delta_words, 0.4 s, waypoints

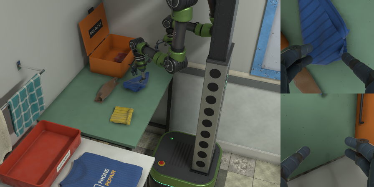R 159 1269 2156, -44 88 16, -83 -47 30, 60, tips 0 -39 145, 12 38 147, -12 38 147. L -4 1311 1902, -14 97 22, 53 26 -80, 49, tips 0 34 145, 12 -33 146, -12 -33 147. Base. Camera 1401, 1 60 80, 100 -1 0

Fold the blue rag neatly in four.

R right 0 close 1t500500500i500500500m500500500 L left 11 down 3 near 29 ccw 6 open 1t500499500i500500500m500500500
